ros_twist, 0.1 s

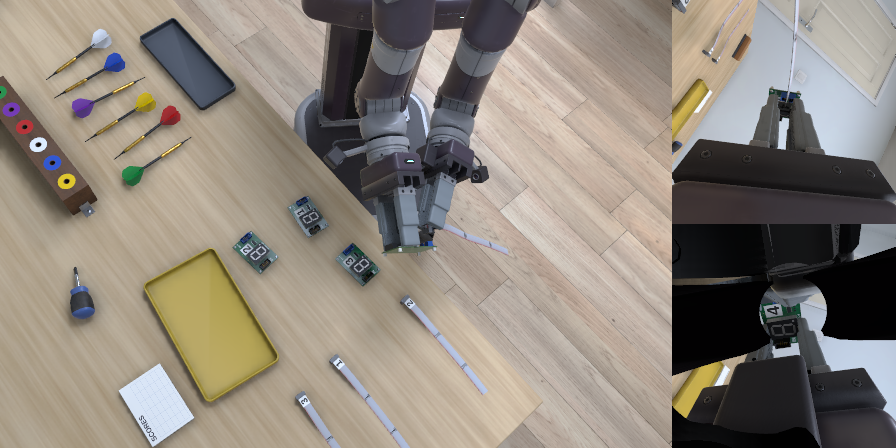R 552 -115 194, 98 4 -21, 17 43 89, 33. L 516 -59 173, 93 -36 -1, 17 41 90, 17. Camera 881 -315 1077, -38 11 -92, 11 99 7

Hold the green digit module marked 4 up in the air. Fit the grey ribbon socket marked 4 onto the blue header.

right_twist: {linear: {x: 0.000, y: 0.000, z: 0.000}, angular: {x: 0.00, y: 0.00, z: 0.00}}
right_gripper: {position: 0.000}
left_twist: {linear: {x: 0.000, y: 0.000, z: 0.000}, angular: {x: 0.00, y: 0.00, z: 0.00}}
left_gripper: {position: 0.000}
